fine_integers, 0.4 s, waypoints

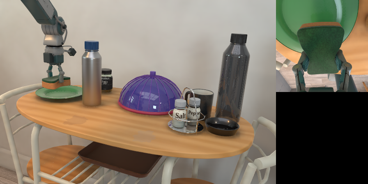R 553 291 81, -1 -1 -100, 17 -99 1, 44. Base. Camera -49 -567 330, 77 58 -27, 61 -79 5
55322,29126,8150,31230,2699,-100,4378,0,0,0

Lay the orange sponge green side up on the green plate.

59455,32354,4659,31270,2711,-43,4156,-5,14,0
